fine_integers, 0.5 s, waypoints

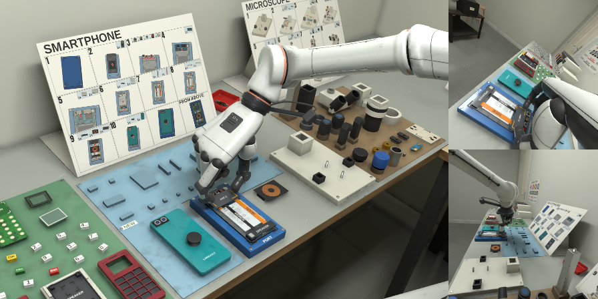R 460 387 41, 0 0 -100, -34 94 0, 29, tips 22 32 164, 22 102 166, 9 63 92, -15 60 82, -31 58 74. Base. Camera -299 764 740, 74 -36 -57, -36 -93 11
45953,38725,4095,5361,-30942,23,2948,2165,3168,16370,2178,10197,16567,891,6295,9158,-1450,5984,8176,-3086,5827,7439,0,0,0

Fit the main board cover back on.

45929,38658,4643,5361,-30939,29,3910,2036,2418,16811,2173,10820,16888,892,6169,10507,-1435,5607,9234,-3031,5567,8386,-7,4,0
